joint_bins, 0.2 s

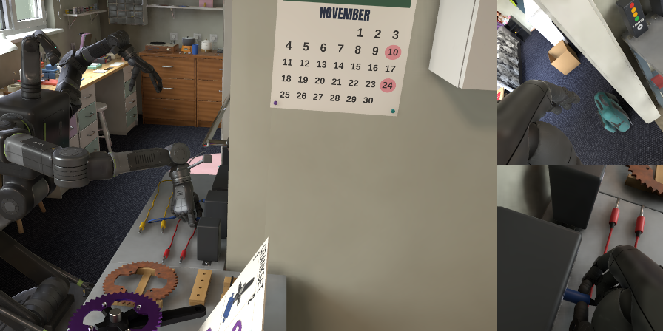R joints 94 32 -90 70 -117 88 -37, 662 -249 870, 39 29 -87, -6 -94 -34, 1, tips 15 35 105, 18 58 107, 6 46 62, -10 43 55, -22 42 51. L joints 54 115 -8 122 112 -80 26, 311 394 1130, 0 0 -100, -100 0 0, 96, tips 15 12 123, 21 -106 124, 4 -106 125, -13 -107 122, -28 -104 102. Torso joints 216. Base. Camera 896 -1561 1578, -6 93 -36, 100 8 4

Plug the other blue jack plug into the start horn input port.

128 130 128 131 128 129 130 0 125 120 133 126 136 133 128 128 128 128 128 128 128 128 128 128 128 128 128 128 128 128 255 128 128 128 128 128 128 128 128 128 128 128 128 128 128 128 128 128 128 128
